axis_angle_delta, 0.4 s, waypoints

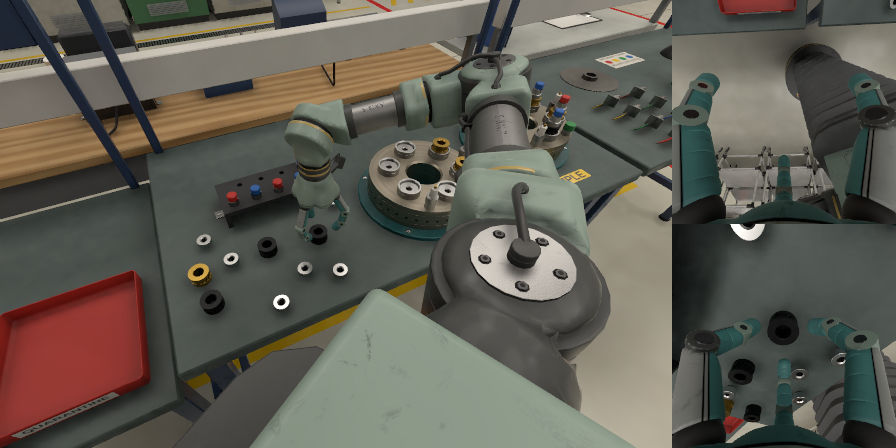R 387 -417 44, 0 0 -100, -91 42 0, 60, tips 0 -38 147, 33 19 147, -32 19 146. L 355 126 365, 0 0 -100, 0 -100 0, 142, tips 0 82 147, 71 -41 147, -71 -41 147. Base. Head -53 49. Camera 72 -64 583, 39 -53 -75, -80 -60 0

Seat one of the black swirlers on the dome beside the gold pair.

right position: 0.0 0.0 -1.8; gripper: 4.7; thumb: 0.0 0.7 0.0; index: -0.5 -0.3 0.0; middle: 0.4 -0.3 0.1
left position: 0.1 0.1 0.0; rotation: -0.89 -0.30 0.35 0.1
base: 0.0 0.0 0.0
